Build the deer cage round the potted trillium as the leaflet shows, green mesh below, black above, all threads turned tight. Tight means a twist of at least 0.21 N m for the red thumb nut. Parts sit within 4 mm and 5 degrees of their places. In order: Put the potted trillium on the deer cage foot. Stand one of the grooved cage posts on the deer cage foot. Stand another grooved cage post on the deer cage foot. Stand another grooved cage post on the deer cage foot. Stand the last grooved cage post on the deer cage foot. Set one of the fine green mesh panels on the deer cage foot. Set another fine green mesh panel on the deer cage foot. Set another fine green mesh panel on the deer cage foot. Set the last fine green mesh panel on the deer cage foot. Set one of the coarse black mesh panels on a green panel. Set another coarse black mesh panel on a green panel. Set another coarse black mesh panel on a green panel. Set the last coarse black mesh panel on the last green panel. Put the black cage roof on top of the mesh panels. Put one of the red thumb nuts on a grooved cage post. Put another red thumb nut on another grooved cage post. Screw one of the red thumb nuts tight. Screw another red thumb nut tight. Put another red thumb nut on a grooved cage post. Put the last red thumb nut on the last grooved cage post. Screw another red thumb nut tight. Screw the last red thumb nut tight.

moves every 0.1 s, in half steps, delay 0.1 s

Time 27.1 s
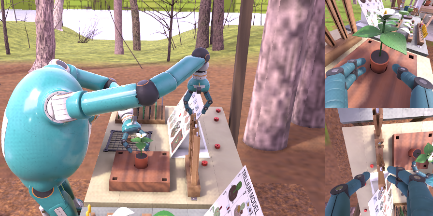C524 R539663613499600500400499502038t500472646i512527647m488527647e488625564 L476715626534554423409499459055t500537646i512465646m488465647e430685738

R500510500 L470474615536502517500t500488500i500512500m500513500
R500506500 L470482625544502520500t500488500i500512500m500513500e483376558
L472488625548502522500t500488500i500512500m500512500e480388544
L474492623552500524500t500496499i500503500m500503499e478408528
R500498500 L476492624552500524500t500490496i500508498m500508497e479420518
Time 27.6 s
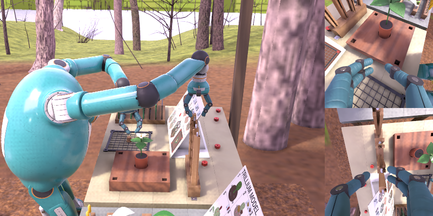C524 R539665613500600500400500502038t500472646i512527647m488527647e488627563 L468709659523583449409499459022t500520646i512480647m488482647e424657756

R500502500 L474496625552502524500t500499500i500501500m500501500e481432514
L476500624550502522500t500492498i500506498m500507498e483448509
L478496624546500520500t500487496i500510497m500511497e475456512
L478496620540500519500t500499500i500501500m500501500e471468514
L482498598527500512500t500496499i500505499m500504499e469478517
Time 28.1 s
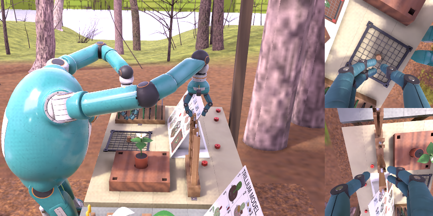C524 R539665613500600500400500502038t500472646i512527647m488527647e488626563 L460708694505599490409500458002t500509642i512488644m488491644e417640760

L486500567515500507500t500509504i500495503m500493503
L493498537m500495502
Li500496502
hold
hold
